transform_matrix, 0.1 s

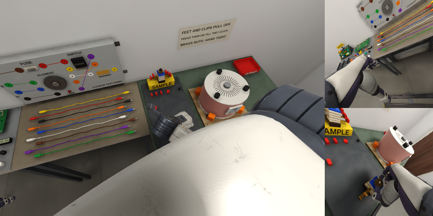R 300 -262 850, 1 0 -100, 12 -99 1, 10, tips 19 30 106, 18 65 108, 6 45 63, -10 43 56, -22 42 51. L 319 380 932, 0 0 -100, -100 0 0, 96, tips 15 12 123, 21 -106 124, 4 -106 125, -13 -107 122, -28 -104 102. Base. Head -34 60. Camera 105 -37 1524, 41 -28 -87, -56 -83 0
right matrix: 0.992 0.123 0.006 0.300 0.124 -0.992 -0.004 -0.262 0.006 0.005 -1.000 0.850; gripper: 0.010; thumb: 0.019 0.030 0.106; index: 0.018 0.065 0.108; middle: 0.006 0.045 0.063; ring: -0.010 0.043 0.056; little: -0.022 0.042 0.051
left matrix: 0.001 -1.000 0.000 0.319 -1.000 -0.001 0.000 0.380 0.000 0.000 -1.000 0.932; gripper: 0.096; thumb: 0.015 0.012 0.123; index: 0.021 -0.106 0.124; middle: 0.004 -0.106 0.125; ring: -0.013 -0.107 0.122; little: -0.028 -0.104 0.102
base: 0.000 0.000 0.000
head: -0.594 1.052

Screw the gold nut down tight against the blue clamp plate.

right matrix: 0.992 0.122 0.006 0.300 0.123 -0.992 -0.003 -0.262 0.005 0.004 -1.000 0.850; gripper: 0.015; thumb: 0.018 0.025 0.106; index: 0.017 0.069 0.108; middle: 0.006 0.044 0.063; ring: -0.011 0.042 0.056; little: -0.021 0.042 0.051
head: -0.596 1.050
